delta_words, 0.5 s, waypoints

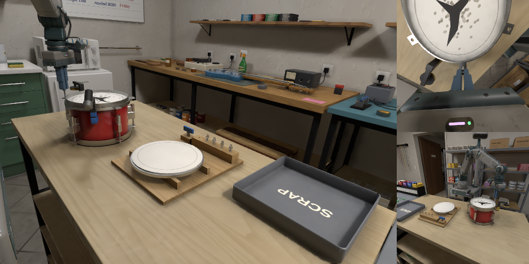R -473 201 877, 0 100 0, -9 0 -100, 5. Base. Camera 381, 2 37 93, 100 -6 0

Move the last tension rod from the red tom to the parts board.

R right 51 up 63 near 9 tipaway 0 close 5 B500500500
